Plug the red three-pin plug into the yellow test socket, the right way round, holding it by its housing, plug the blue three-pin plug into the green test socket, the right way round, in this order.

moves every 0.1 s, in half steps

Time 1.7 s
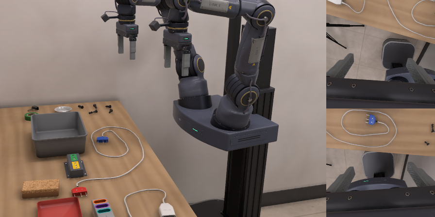C519 R463594676500600500456500590110e502542744 L510588596500600500455500590110e580541628

R502498502 L502498502500500500485
L498502500500498500500
L491508496500494502470
R500500502 L481518490502486502500
L470530482505478503460
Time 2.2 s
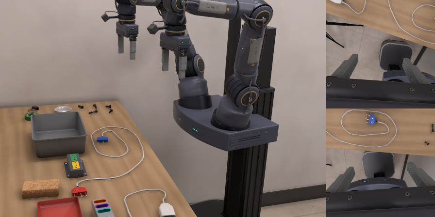C519 R463594676500600500456500590110e502542744 L506591594499600501449498586086e578542627

L456540474507474505472
L451546469508468507472
L448550468506466507500
L446550468506466507485
L446550468506466509500
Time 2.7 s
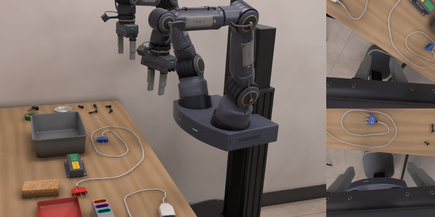C519 R463594676500600500456500590110e502542744 L492605585492599507425490566036e565545622

L446550468506466509484
L446548468504464509500
L446550468504464509491
L448550466504466509500
L446550466502466510500
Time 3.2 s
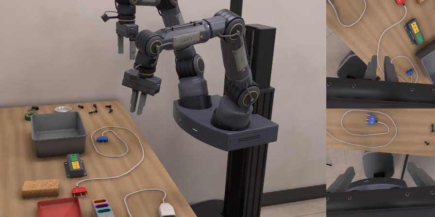C519 R463594676500600500456500590110e502542744 L476620576482598508409480536014e553552615

L446548468502466510500
L446548468502466510500
L444550469500464512500
L446550468500466512500
L446550466500464510500
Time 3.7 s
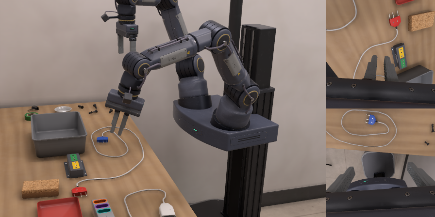C519 R463594676500600500456500590110e502542744 L461634566471596502404471504014e542561611

L446550466498464511500
L445548471498466511500
L446548468496466511500
L444548469496466511500
L446548468496466511500
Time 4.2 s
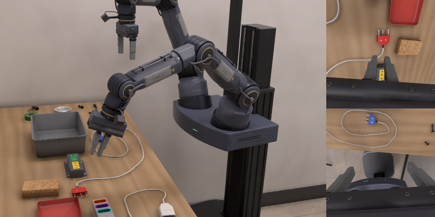C519 R463594676500600500456500590110e502542744 L445648557464593489411462473014e529573609

L449548470496466511500
L453548473494466509500
L459542478494468509500
L468536482495470507500
L477528488495478505500
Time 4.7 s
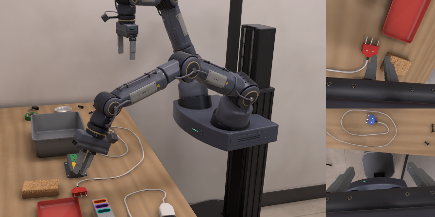C519 R463594676500600500456500590110e502542744 L434661550463589475426455450014e518587610

L486518493495486505500
L493506497496492503500
hold
L502498502500500500500
hold
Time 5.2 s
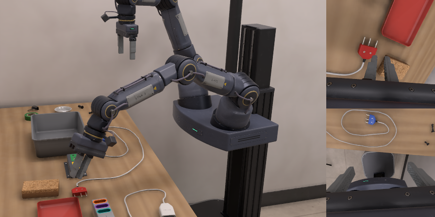C519 R463594676500600500456500590110e502542744 L433663549463588472429453447014e515590611

L502498502
hold
hold
L503496504
hold
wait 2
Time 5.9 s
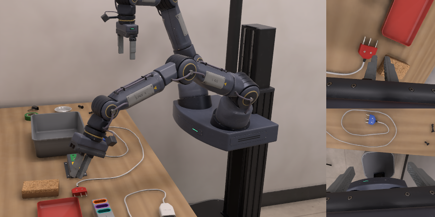C519 R463594676500600500456500590110e502542744 L433663549463588472429453447014e515589612

L502506502
L500518500
L498530498
L498534498
L498532498500500502500
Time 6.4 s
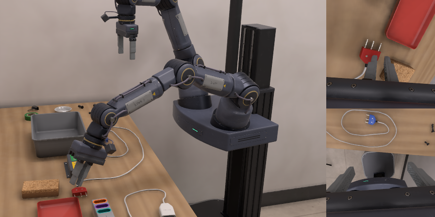C519 R463594676500600500456500590110e502542744 L432670549463588472429453447014e514593611

L500524500
L502516502
L505506505
L517504513
L529504522
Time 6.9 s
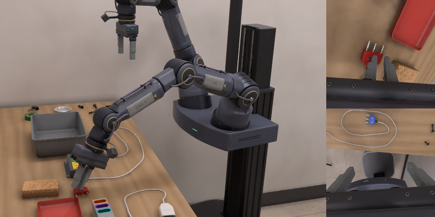C519 R463594676500600500456500590110e502542744 L434672550462588472430452447013e514593611

L537504529
L540504533
L542504534
L542504534
L541504532
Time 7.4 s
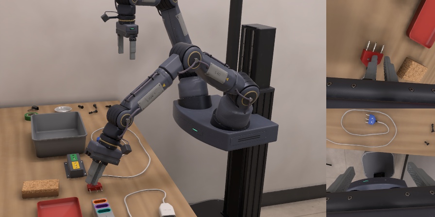C519 R463594676500600500456500590110e502542744 L444672558461588471430452447013e519580614

L541504530
L534502526
L525500521502500498500
L515490513501500496500
L507482505498502492540
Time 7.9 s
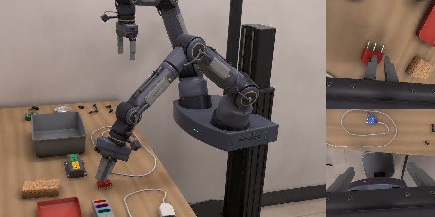C519 R463594676500600500456500590110e502542744 L450671563463589472429454447014e522573617

L503480504494506483540
L503486504492510473540
L503490505491512467540
L504492507489510468540
L504492509487508468528
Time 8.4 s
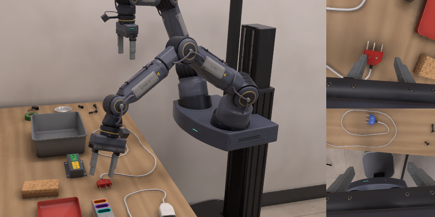C519 R463594676500600500456500590110e502542744 L451668564485593466414471458063e516575624

L506492507485508466500
L506492507485508468500
L506492507483506469500
L506492507481504469500
L504492509482504471500
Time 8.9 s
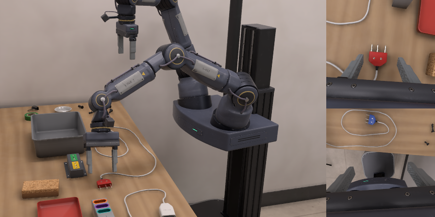C519 R463594676500600500456500590110e502542744 L452667565510587452406492466070e507584633

L506494507485502477500
L505496505488500482500
L502496502494500491500
hold
hold
hold
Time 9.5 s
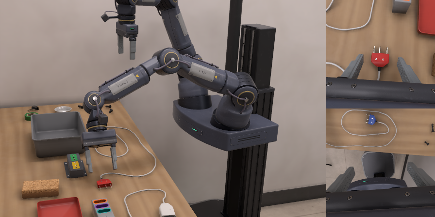C519 R463594676500600500456500590110e502542744 L452666566519582446406500467070e503589637

L502500502
L502500502498500500497
L502504500
L502508500500500500500
L504518497
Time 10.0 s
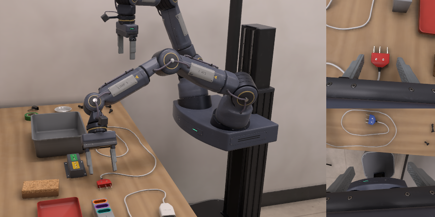C519 R463594676500600500456500590110e502542744 L452668566519582446406500467067e503590637

L503528495500500500497
L505532495
L503530495500498500497
L504522497
L502512500498500500497
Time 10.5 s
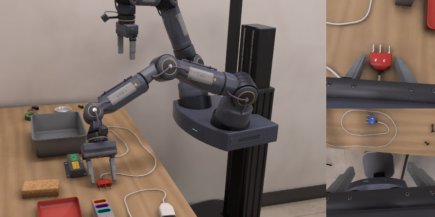C519 R463594676500600500456500590110e502542744 L453675565520582446406500466058e501595635

L502506502
L502502502500500500497
hold
L502498500500500502497
hold
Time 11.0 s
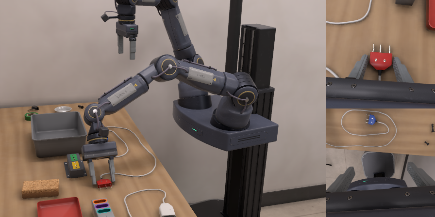C519 R463594676500600500456500590110e502542744 L453676564519582446406500466052e501595635

L502498502500500500497
hold
L502498502500500500497
hold
L500498500500500500497
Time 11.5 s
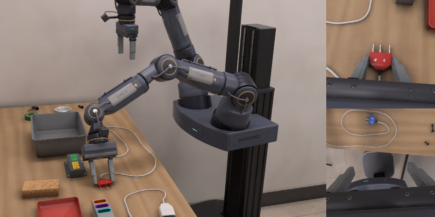C519 R463594676500600500456500590110e502542744 L453676565519582446406500466046e501595635

hold
hold
L502498502500500500497
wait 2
L502492502
L502486502500502502500
L502480502502508502500
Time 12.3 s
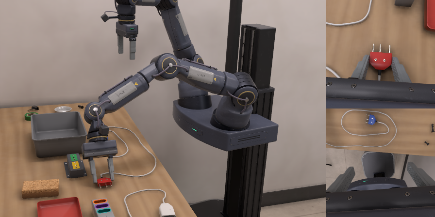C519 R463594676500600500456500590110e502542744 L453674565518582446405500467045e502594635

L501478504504514501500
L497478507506522501500
L496480511509530502500
L497482515509534502500
L497482517511536502500
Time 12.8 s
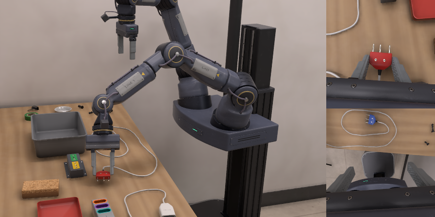C519 R463594676500600500456500590110e502542744 L452669567504586449400500493045e507583635

L494482520510536500500
L495482517510536500500
L495484517512536500500
L495484517512536498500
L494486520509534496500
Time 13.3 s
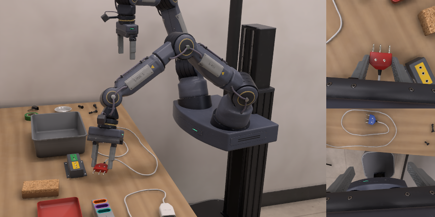C519 R463594676500600500456500590110e502542744 L450665572489591459404500527045e515573630

L493488524510536498500
L493494526509536496500
L493496524509536496500
L491496526509536496500
L492498528509536494500
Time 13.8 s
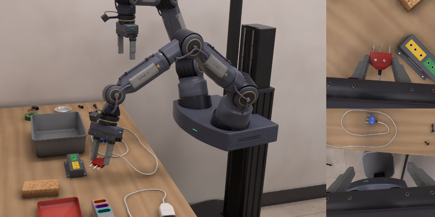C519 R463594676500600500456500590110e502542744 L447664579481594473419500558045e520570624

L492498528509536492500
L491498526509536492500
L491500526509534494500
L491502526507536492500
L493504524507536492500
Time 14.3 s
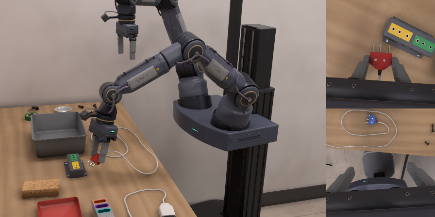C519 R463594676500600500456500590110e502542744 L444664586481597487444501583045e522572618

L494508522506536491500
L495512515504534491500
L494514509505530493500
L493514506503524493500
L493514504501518496500
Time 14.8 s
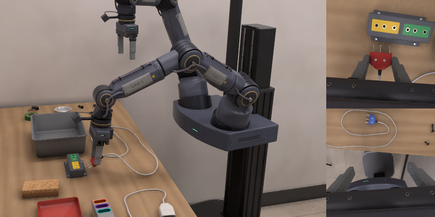C519 R463594676500600500456500590110e502542744 L442668589486599495469500595045e519579615

L494510501
L496504499500502500500
hold
hold
hold
L496498501
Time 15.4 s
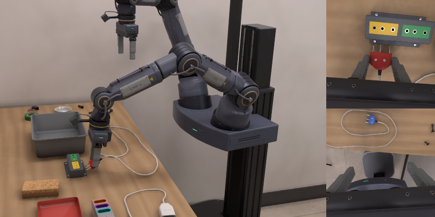C519 R463594676500600500456500590110e502542744 L441670588486599496471500596045e518581614

L491496498
L485492497498502502500
L483486495497502507500
L481482498498500509500
L476478495497500513500
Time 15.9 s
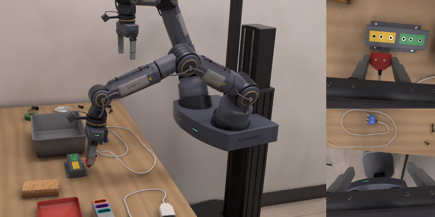C519 R463594676500600500455500590110e502542744 L437667587482598495472500596046e517582615

L474482493497500513500
L476486493497500513500
L476490493495500513500
L478492494497500513500
L487490497498500509500
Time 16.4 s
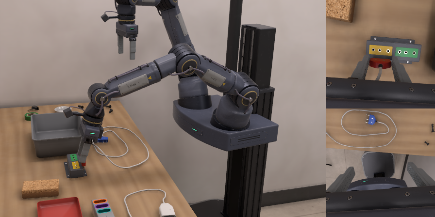C519 R463594676500600500456500590110e502542744 L430664585472596492472500596046e517582614

L496484501
L500470502
L500462502
L489472496
L476488493
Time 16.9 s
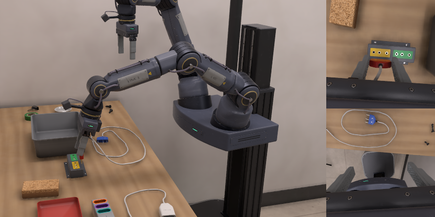C519 R463594676500600500456500590110e502542744 L428658585471595491472500596045e518581615

L474498493
L478500494
hold
hold
L502498502
hold
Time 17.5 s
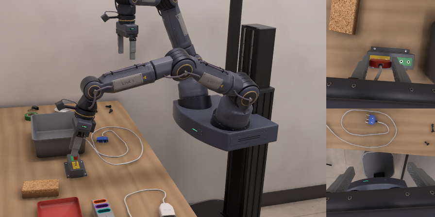C519 R463594676500600500456500590110e502542744 L424658584471595491472500596045e514586616

L502500502500500500490
L502500502500500500490
L502500502498500502490
L502502502
L504504499498500502500
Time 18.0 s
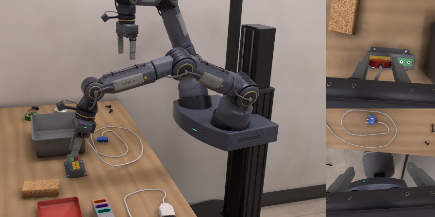C519 R463594676500600500456500590110e502542744 L424659584470595491472500596045e514586616

L504508499
L502510500
L502514502
L502516502
L502520502
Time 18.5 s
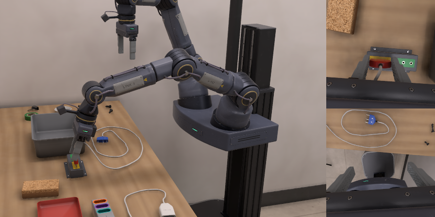C519 R463594676500600500456500590110e502542744 L424662584469595490472501596045e514587615

L502524502
L502532502
L502530502
L502534502
L502538502
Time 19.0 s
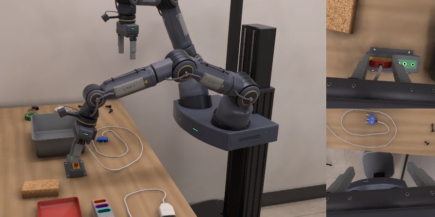C519 R464594677500600500455500590110e502542744 L424664584468594490472501596046e514588615

L502536502502500498500
L504532501
hold
hold
L502512502
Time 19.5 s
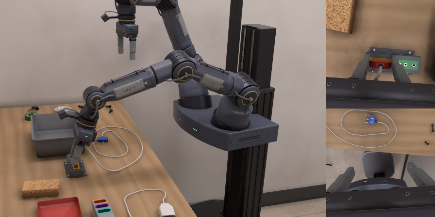C519 R463594677500600500456500590110e502542744 L424666584468594490472500596045e514588615

L502504502500500500500
L502498502
L502494502
L502492502
hold
hold
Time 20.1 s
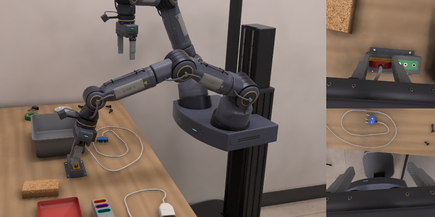C519 R463594676500600500456500590110e502542744 L424666584468594490472500596045e514587615

R498498511500502500500 L500496502500500500510
R492500522500506500500 L502498502500500500508
R480500541500514500500
R471500557500520500500
R464498573500522500500 L502496502
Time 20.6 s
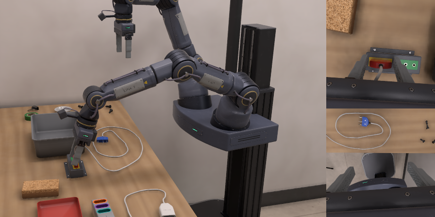C519 R459594685500600500464500593110e503541749 L424665583468594490472500596053e514587615

R460498580500524500500 L505488503
R456498585500528500500 L509470504
R460500582500528502500 L513454505500500500517
R458500584500528502500 L517434505
R458498584500528500500 L520420506
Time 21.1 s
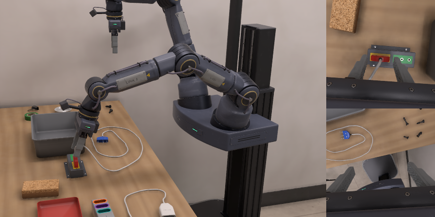C519 R447594707500600500489500599110e506541759 L427656584468594490472500596055e517581615

R458498582500526500500 L518416507
R458500580500526500500 L515422505
R462500573500524500500 L511444504
R468498564500520502500 L507466503
R479498545502514502500 L504484501
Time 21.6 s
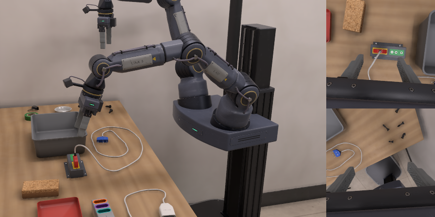C519 R436594728500600499512501599110e507542763 L430639585468594490471500596070e522573617

R487498527502510500500 L502494502
R496498511
hold
hold
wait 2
L504500499
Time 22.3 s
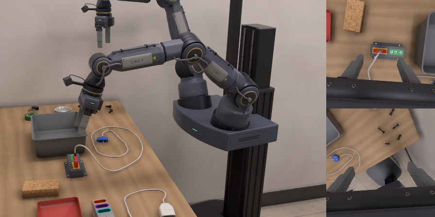C519 R434594731500600500517500599110e506542763 L430638585468594490472500596070e522573617

R504498501
hold
L502498500
hold
hold
L504498509500496502500e504498497
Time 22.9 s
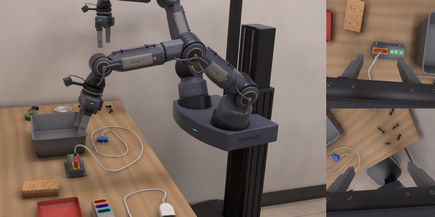C519 R435594731500600500517500599110e506542763 L430638585468594490472500596070e522573617

L504498520498490502500
L507498533498484502500
L509498551497476505500
L512498565497468507500
L513500573497466507500
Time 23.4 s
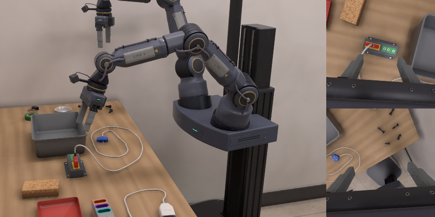C519 R435594731500600500517500599110e506542763 L431638596467593483454500589070e525565625

L513506573497464505500
L511512571495464505500
L510518567495464505500
L512524567495464505500
L512528569495462505500
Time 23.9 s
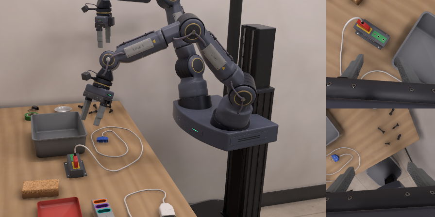C519 R435594731500600500517500599110e506542763 L434643616471590468427500568070e523559643

L512530569495462503500
L512530567495464503500
L512530569495464503500
L512528567495464503500
L510530569493462504500
